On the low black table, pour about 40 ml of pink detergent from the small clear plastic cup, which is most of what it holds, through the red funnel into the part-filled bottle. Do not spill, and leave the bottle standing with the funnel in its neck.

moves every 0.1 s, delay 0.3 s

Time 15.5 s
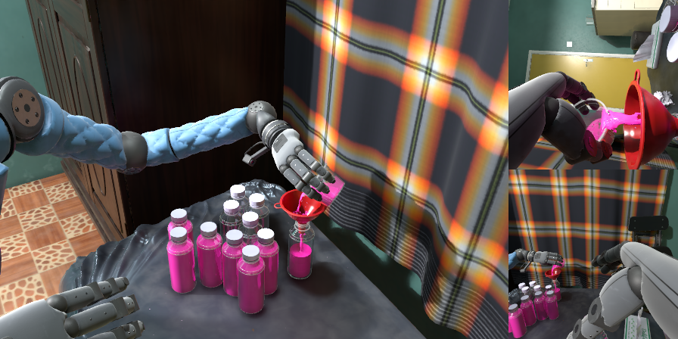C532 R453601338509566575591464521096t517487622i529606623m506607625r482607621e393630249 L532639453575550458521543588053t517489623i526422624m506417625r485424621e431639489

L499499500499501498500
hold
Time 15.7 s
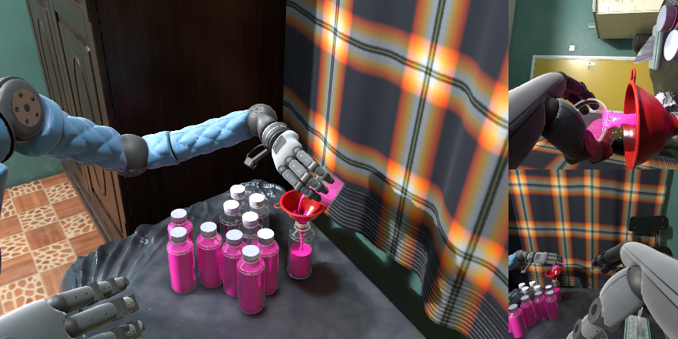C532 R453601338509566575591464521096t517487622i529606623m506607625r482607621e393630249 L532639452576548455524543587053t517489623i526422624m506417625r485424621e431640488

hold
hold
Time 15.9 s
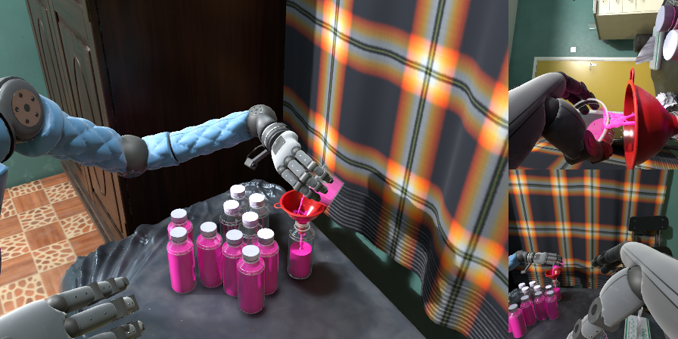C532 R453601338509566575591464521096t517487622i529606623m506607625r482607621e393630249 L532639452576546455525544586053t517489623i526422624m506417625r485424621e431641488

hold
hold
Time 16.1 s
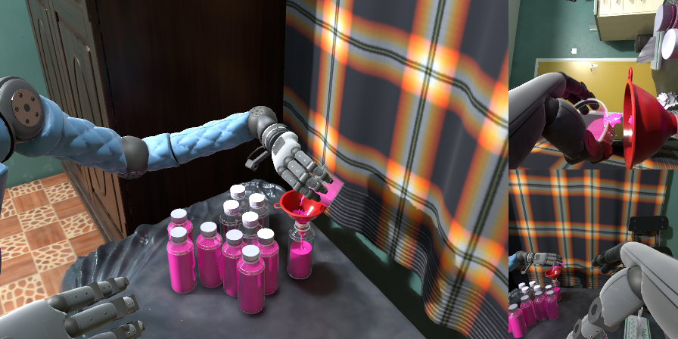C532 R453601338509566575591464521096t517487622i529606623m506607625r482607621e393630249 L532639452576545454526544586053t517489623i526422624m506417625r485424621e431641487

hold
L499497499501499502500
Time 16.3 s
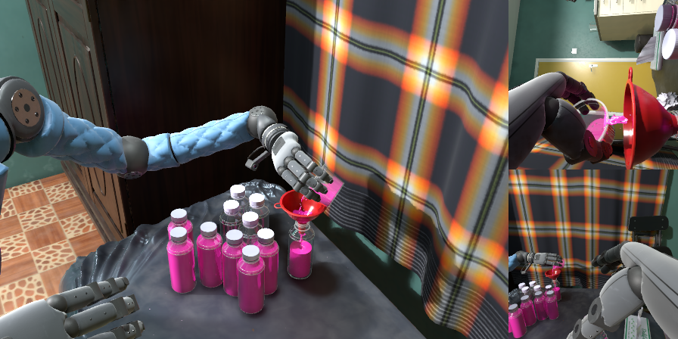C532 R453601338509566575591464521096t517487622i529606623m506607625r482607621e393630249 L532639452576545454526544586053t517489623i526422624m506417625r485424621e431641487

L500496499503497505500
L502495499504495508500
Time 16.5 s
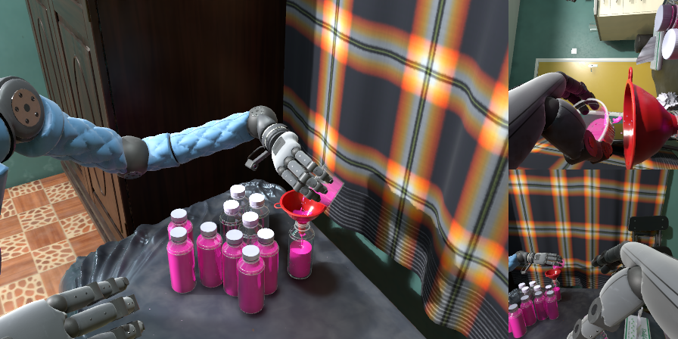C532 R453601338509566575591464521096t517487622i529606623m506607625r482607621e393630249 L532639452576545454526544586053t517489623i526422624m506417625r485424621e431641487

L503495500505493511500
L503494499506492513500
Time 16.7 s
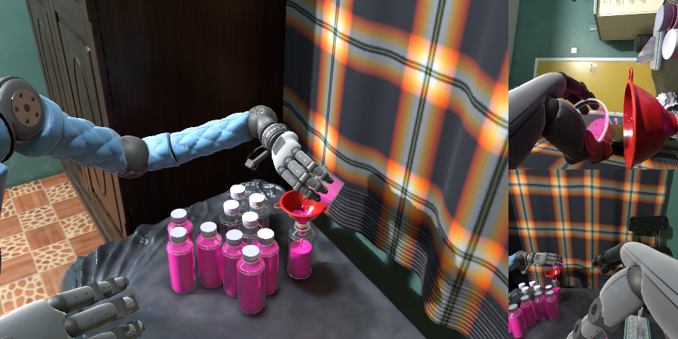C532 R453601338509566575591464521096t517487622i529606623m506607625r482607621e393630249 L532639452576547455525544586053t517489623i526422624m506417625r485424621e431641488

L504493499506492514500
L504494500505492515500e510478511
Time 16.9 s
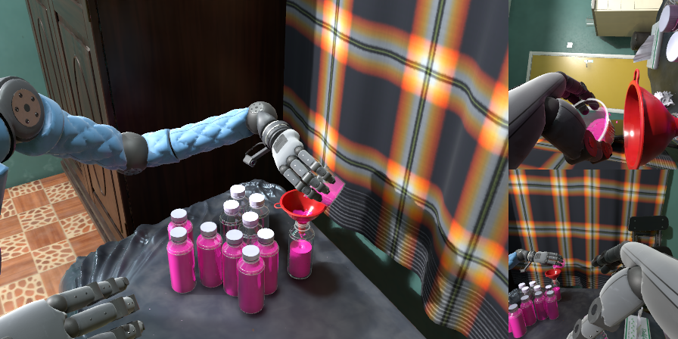C532 R453601338509566575591464521096t517487622i529606623m506607625r482607621e393630249 L532639452575553459519542589053t517489623i526422624m506417625r485424621e431639489

L504495501505492515500
L503495501504492515500
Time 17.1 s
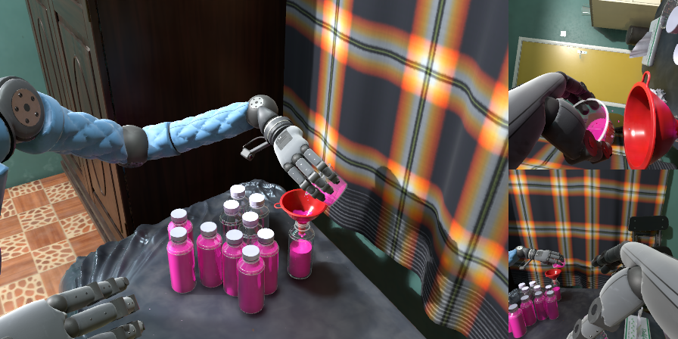C532 R453601338509566575591464521096t517487622i529606623m506607625r482607621e393630249 L533638452571562466509540591053t517489623i526422624m506417625r485424621e431636492

L503495500503492515500
L504495498503492516500
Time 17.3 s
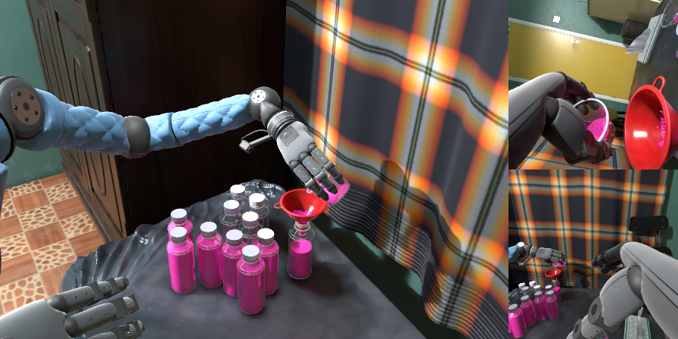C532 R453601338509566575591464521096t517487622i529606623m506607625r482607621e393630249 L534638453565571473499536593053t517489623i526422624m506417625r485424621e433631495

L504495493503491516500
L503494484502490514500
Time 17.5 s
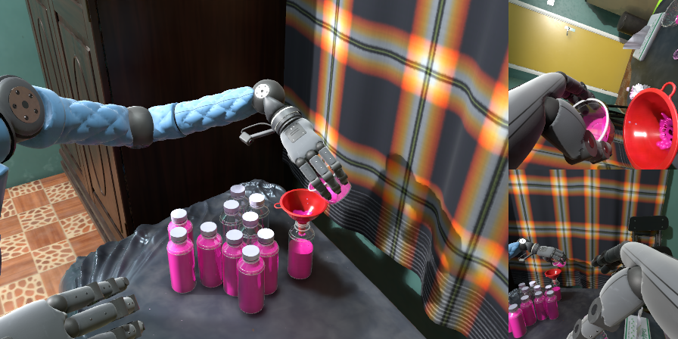C532 R453601338509566575591464521096t517487622i529606623m506607625r482607621e393630249 L535638453558579480489532594053t517489623i526422624m506417625r485424621e435626496

L502494475501489513500
L500495470501488513500
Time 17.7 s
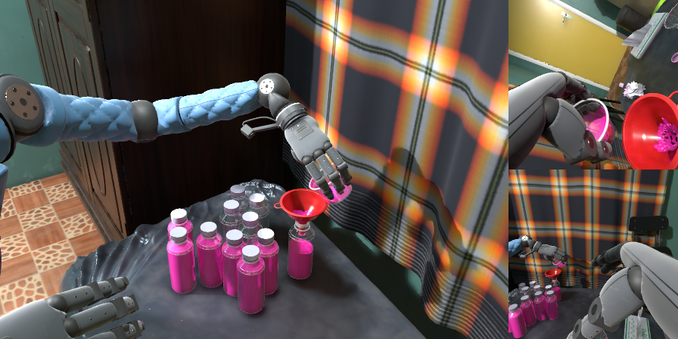C532 R453601338509566575591464521096t517487622i529606623m506607625r482607621e393630249 L536637453549586485479528594053t517489623i526422624m506417625r485424621e439623496

L497498468500488513500
L494502470499489513500
